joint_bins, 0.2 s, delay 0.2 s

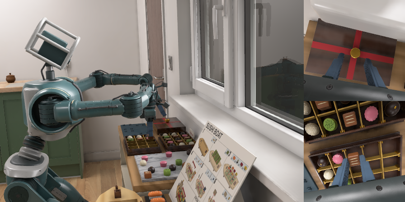R joints 91 10 -87 84 91 -93 73, 462 19 65, 1 0 -100, 1 -100 0, 25. L joints 101 58 -100 92 81 -69 37, 576 332 90, 42 1 -91, 1 -100 0, 46. Torso joints 274. Base. Camera 249 -1777 544, 12 98 -18, 99 -13 -5

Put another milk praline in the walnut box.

126 128 127 127 126 130 128 53 128 128 128 128 128 128 128 107 128 128 128 128
